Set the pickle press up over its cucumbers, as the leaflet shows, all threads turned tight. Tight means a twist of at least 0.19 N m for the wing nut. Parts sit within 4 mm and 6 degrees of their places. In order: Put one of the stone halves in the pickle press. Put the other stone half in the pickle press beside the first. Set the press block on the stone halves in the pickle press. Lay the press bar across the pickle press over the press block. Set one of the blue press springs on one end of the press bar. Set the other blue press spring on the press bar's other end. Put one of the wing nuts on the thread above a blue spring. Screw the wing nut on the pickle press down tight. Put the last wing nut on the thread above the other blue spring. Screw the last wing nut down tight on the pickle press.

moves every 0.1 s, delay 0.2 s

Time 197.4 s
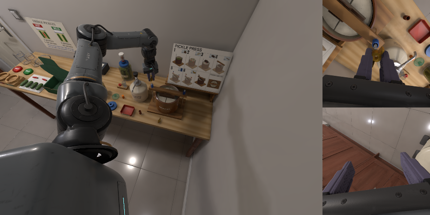C557 R463742174436577493576564511094e501645119 L483669410500600500404500473019e437571361 E575557

L501500500
L501500499
hold
L500500500
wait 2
L500507501501500500500
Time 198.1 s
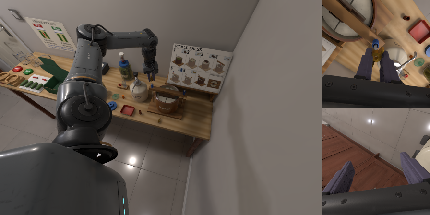C557 R463742174436577493576564511094e501645119 L484669410500600500404500473019e437571361 E575557

L500515502
L500517502
L500514501
L500508500
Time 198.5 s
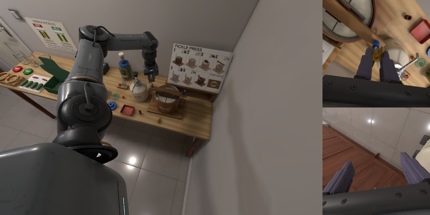C557 R463742174436577493576564511094e501645119 L484674410500600500404500473019e438572361 E575557

hold
hold
hold
L500501500500501501500
L500503501
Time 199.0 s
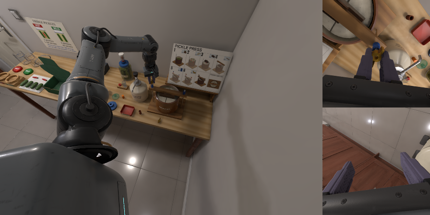C557 R463742174436577493576564511094e501645119 L484677410500600501404500473019e439573361 E575557

L500505501
L499505500
L499505500
L500505500
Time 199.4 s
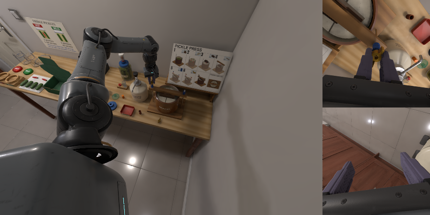C557 R463742174436577493576564511094e501645119 L484678411499600500403499474019e441574362 E575557

L500505500
L500504500
L500500500
hold
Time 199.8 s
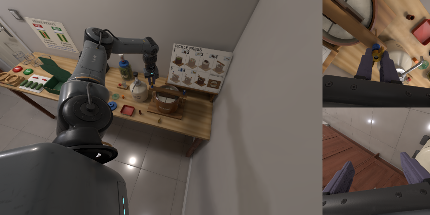C557 R463742174436577493576564511094e501645119 L484680410500600500403500474019e441574362 E575557

hold
hold
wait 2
L500500500500524500500
L500500500500548500500
